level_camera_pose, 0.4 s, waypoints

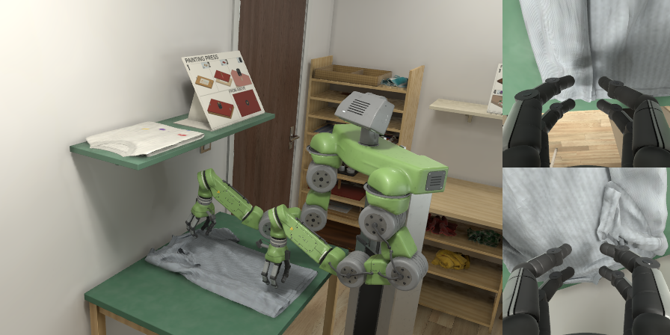R -167 930 1832, -13 98 16, -82 -1 -57, 37, tips 18 -26 147, 18 26 147, -18 26 147, -18 -26 147. L 139 969 1547, 0 100 0, 58 0 81, 31, tips 18 23 146, 18 -23 146, -18 -23 146, -18 24 146. Base. Camera 1854, 2 33 94, 100 -5 0
R458732708487598516418499443037t500500500i500500500m500500500r500500500 L535742637500600500558500581031t500500500i500500500m500500500r500500500 B500500500

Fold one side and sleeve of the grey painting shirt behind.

R458732708488598517418500442037r500500499 L534742637500600500558500581031t500499500r500501500
